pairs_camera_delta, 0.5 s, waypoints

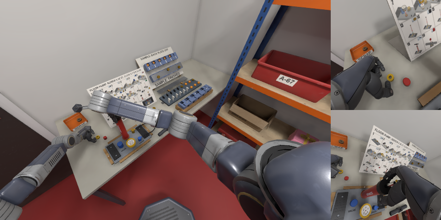R -260 32 648, 0 67 74, -20 -73 66, 51, tips 15 13 125, 24 79 126, 6 79 126, -10 40 61, -22 40 55. L -462 175 807, 29 50 82, 53 62 -57, 20, tips 17 -22 106, 17 -71 107, 7 -43 74, -10 -40 66, -21 -39 60. Base. Camera 1498, 0 -67 -74

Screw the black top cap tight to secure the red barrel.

R: position x=-1 y=+1 z=-1 rotation rx=-0.3 ry=-36.8 rz=-40.9 grip=-2 thumb thumb_x=+0 thumb_y=+1 thumb_z=+0 index index_x=+0 index_y=+0 index_z=+0 middle middle_x=+0 middle_y=+0 middle_z=+0 ring ring_x=+0 ring_y=-1 ring_z=+5 little little_x=+1 little_y=-1 little_z=+4 | L: position x=+0 y=+0 z=+0 grip=-1 thumb thumb_x=+0 thumb_y=-1 thumb_z=+0 index index_x=+0 index_y=+0 index_z=+0 middle middle_x=+0 middle_y=+0 middle_z=+0 ring ring_x=+0 ring_y=+0 ring_z=-1 little little_x=+0 little_y=+0 little_z=+0
